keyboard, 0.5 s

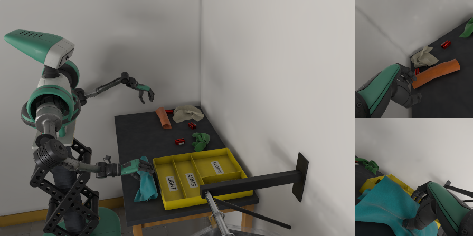R -170 992 1314, 68 72 15, 70 -70 14, 52, tips 16 1 124, 21 69 126, 4 68 126, -13 64 122, -28 90 109. L -219 926 2004, 13 99 5, -91 14 -40, 36, tips 15 -21 124, 21 -72 125, 4 -72 125, -13 -72 122, -27 -75 109. Base. Camera 1069, -1 47 88, 100 3 0

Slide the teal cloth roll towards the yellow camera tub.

R> a19 f21 s4 k2 j8 x15 L> x1
